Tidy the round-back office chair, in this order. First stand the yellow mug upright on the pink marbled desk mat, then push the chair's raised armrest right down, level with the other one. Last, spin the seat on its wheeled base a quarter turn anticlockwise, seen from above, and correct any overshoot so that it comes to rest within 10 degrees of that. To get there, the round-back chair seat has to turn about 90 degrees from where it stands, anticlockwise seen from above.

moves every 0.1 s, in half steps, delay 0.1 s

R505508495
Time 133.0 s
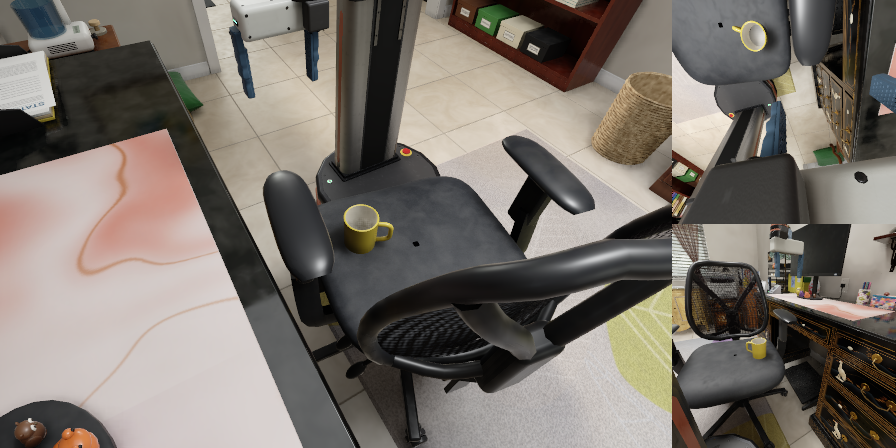C551 R487578389500600500413500451096e458487438

R508508492498504500500e499514506
R514508489495510503500e500548525
R520510487491518504500e506574535
R526510481485526506500e517584537
R532510478480534509500
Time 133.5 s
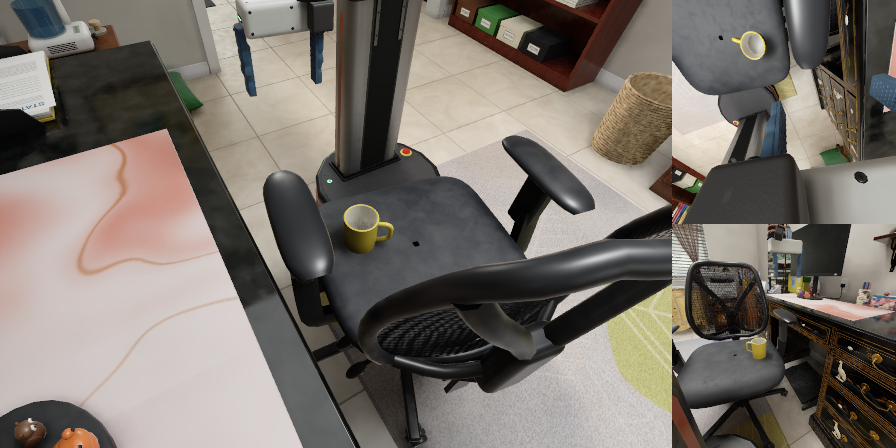C551 R490578386497600493407495463096e460504446

R537508475476542512500
R543506471474548510500
R545506473472552511500
R545504475470554513500
R548500476470554513500
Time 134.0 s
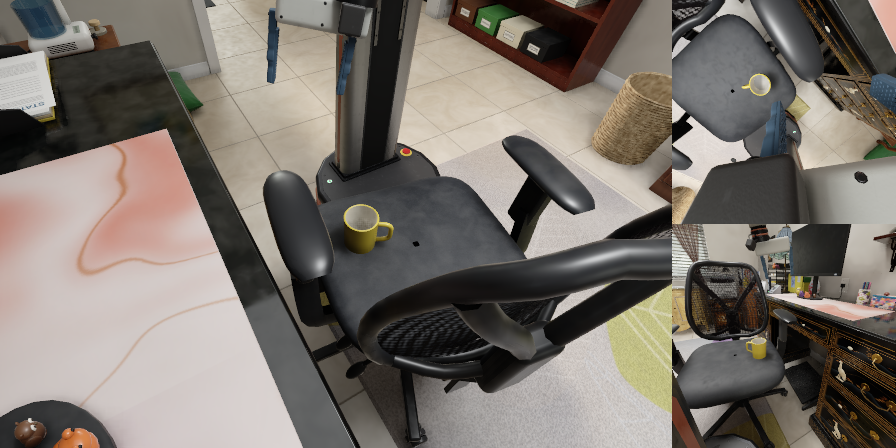C551 R499579380481595476402482505096e480529455

R548500478470554513500
R549498480470552513500
R551496482470552513500
R552496486472552513500
R554494485472552511500
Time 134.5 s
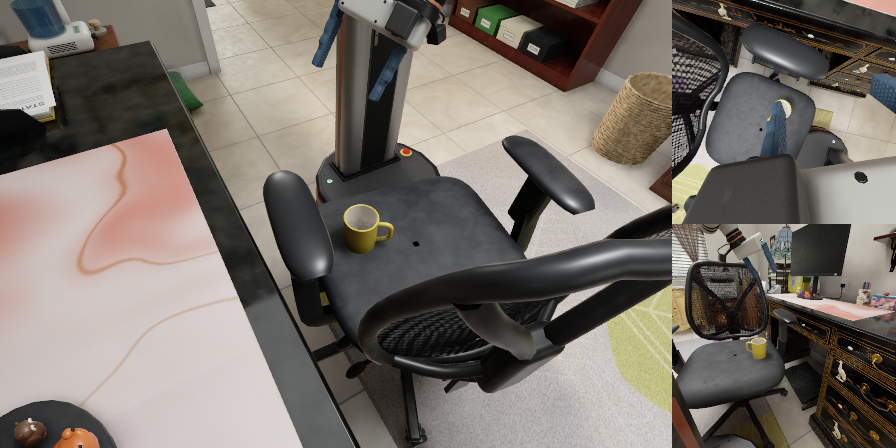C551 R513578375455583468421479558096e514540456

R556492487470552511500
R557492489472550513500
R553494491474546510500
R546494493477538507500
R538496495483530506500
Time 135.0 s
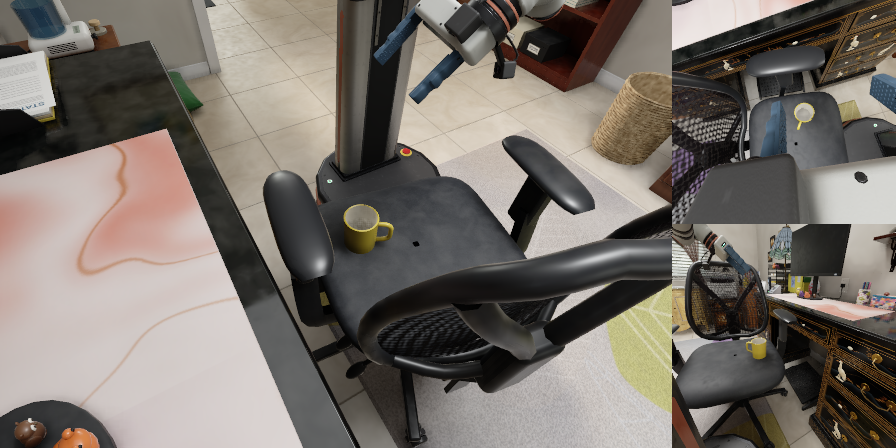C551 R528575371432569475459492591096e536533446

R528498497487522505500
R518498500490516502500
R512500499496508501500
hold
R502502501500500498500
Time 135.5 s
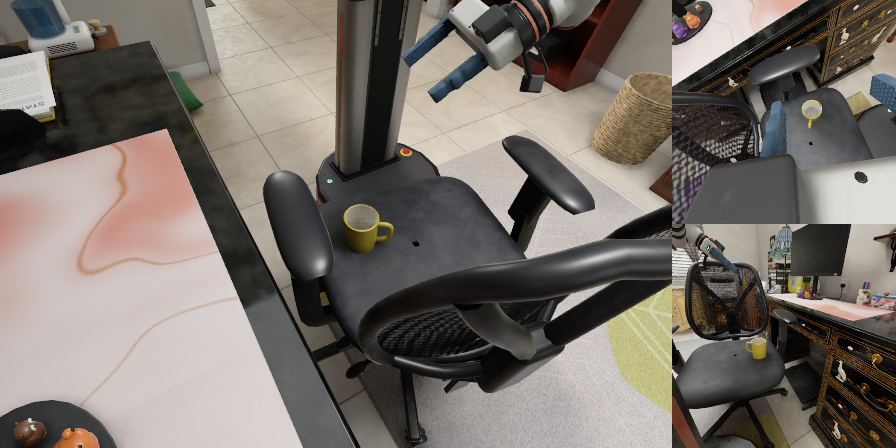C551 R533574371425564481475499597096e544526438

hold
hold
hold
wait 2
R502504501
hold
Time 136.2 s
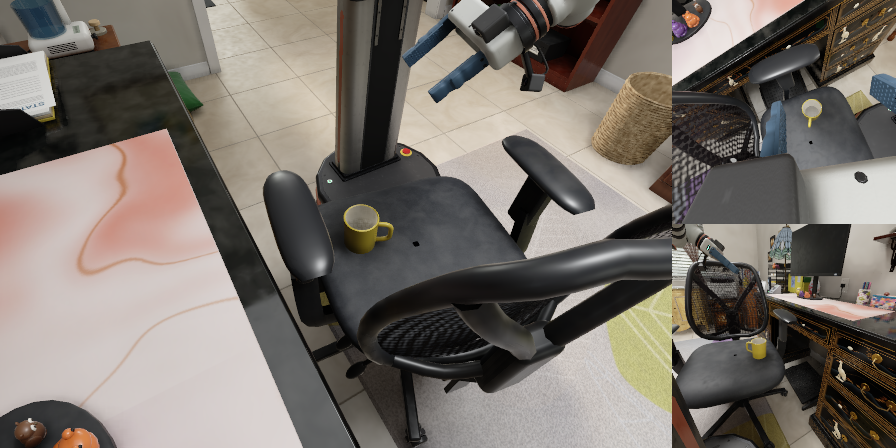C551 R533574371426565481475500597096e543526438

hold
hold
R502506500
R502512500e502508500
R502518500e500518500
R502524500e500526502
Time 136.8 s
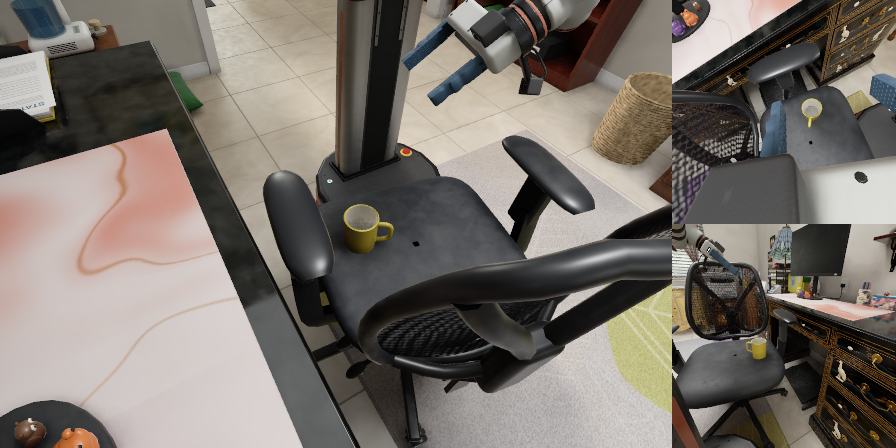C551 R533576371426565481475500597096e544528438

R502532501e500534502
R502540501e500538502
R502548500e501538498
R502552500e501536498
R502546500e502538500
